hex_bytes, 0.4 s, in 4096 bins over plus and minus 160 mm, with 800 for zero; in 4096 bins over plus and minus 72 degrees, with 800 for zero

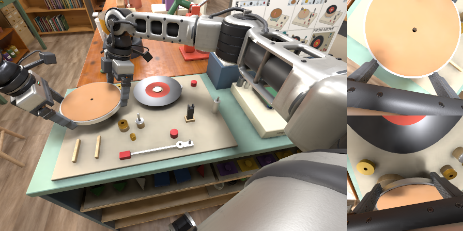R -188 336 404, -27 95 -19, 58 0 -82, 107. L -311 337 316, 26 94 20, 58 1 -81, 107. Base. Head -32 48. Camera 397, 0 74 67, 100 0 0

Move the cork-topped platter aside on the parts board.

62EB3C8C97EE8007C8095620B7B7638127F47CB095800800800800800
